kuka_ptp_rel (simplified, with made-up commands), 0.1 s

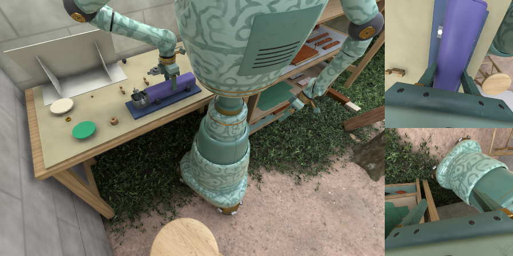R joints -31 40 -36 60 -53 27 -117, -23 -343 644, 11 44 -89, -53 78 32, 110. L joints 59 46 -121 124 55 -76 -139, 203 202 839, 0 0 -100, -98 -21 0, 57. Torso joints 455. Base. Camera -528 354 1408, 60 -21 -77, -34 -94 -1

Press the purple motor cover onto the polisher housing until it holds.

R: PTP_REL {A1 0.03, A2 -0.03, A3 0.00, A4 -0.07, A5 -0.01, A6 0.04, A7 -0.04}
L: PTP_REL {A1 -0.10, A2 0.06, A3 0.00, A4 0.05, A5 -0.35, A6 0.03, A7 0.08}
L: GRIP(66.5)
